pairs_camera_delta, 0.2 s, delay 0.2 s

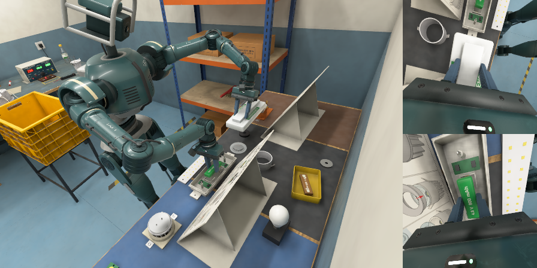R 50 148 968, 17 85 49, -79 -18 59, 29. L 186 -92 1039, -11 93 36, -80 -29 52, 43. Base. Camera 754, -10 -79 -61

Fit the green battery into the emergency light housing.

R: position x=+2 y=+10 z=+9 rotation rx=-2.3 ry=+1.0 rz=-0.7 grip=-29 | L: position x=+0 y=+0 z=+0 rotation rx=+0.1 ry=+0.0 rz=-0.1 grip=-10 | base forward=+0 left=+0 turn_left=+0.0
